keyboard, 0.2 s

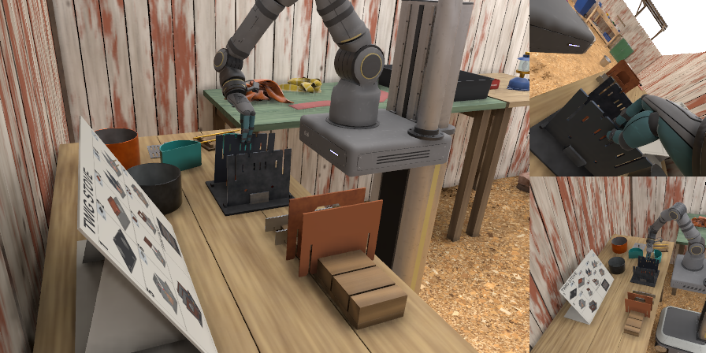R -38 366 1059, 1 98 -18, 38 -17 -91, 0, tips 12 33 104, 17 42 105, 2 43 105. Base. Camera 497, 1 41 91, 100 -3 0

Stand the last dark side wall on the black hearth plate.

> a3 f4 s1 i1 l2
